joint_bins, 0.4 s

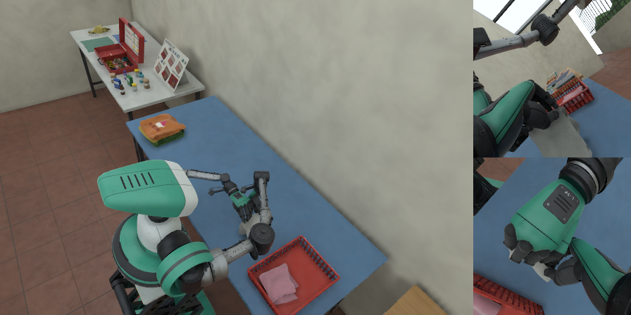R joints 92 8 -89 65 84 -91 -34, 523 -18 152, 1 -64 -77, -1 77 -64, 1, tips 17 36 125, 22 52 126, 9 52 126, -13 47 122, -28 49 109. L joints 46 43 -54 100 125 -48 -73, 435 -17 151, -1 -64 -77, 0 77 -64, 0, tips 15 -38 124, 21 -53 126, 4 -51 127, -13 -48 122, -27 -49 109. Torso joints 261. Base. Camera -141 -636 1395, 44 56 -70, 83 -56 7

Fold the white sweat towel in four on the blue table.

129 144 122 157 124 116 142 0 128 128 128 128 128 128 128 128 128 128 128 128 128 128 128 116 122 126 138 132 144 118 0 128 128 128 128 128 128 128 128 128 128 128 128 128 128 128 128 128 128 128
